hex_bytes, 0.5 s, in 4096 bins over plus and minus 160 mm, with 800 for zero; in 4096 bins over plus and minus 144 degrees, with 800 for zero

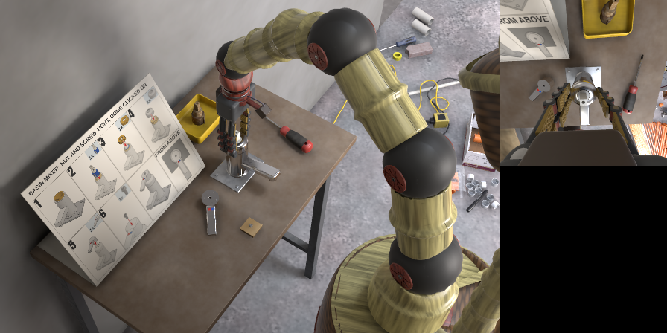R -35 1364 1064, -1 100 0, 57 0 82, 54. Base. Camera 1493, 0 81 58, 100 0 0

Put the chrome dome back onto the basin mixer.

80E7FE7B0800800800AA5800800800
